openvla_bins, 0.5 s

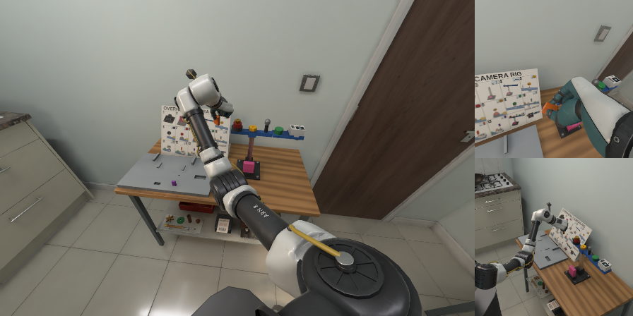R -89 -185 701, -30 43 85, 71 -49 50, 1, tips 15 35 124, 16 57 125, 7 45 63, -10 43 56, -22 41 51. Base. Head -41 36. Camera 645, 5 -77 -63

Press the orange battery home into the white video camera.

218 97 125 122 167 175 1 128 128 128 128 128 128 128 128 128 128 128 128 128 128 128 128 128 128 128 128
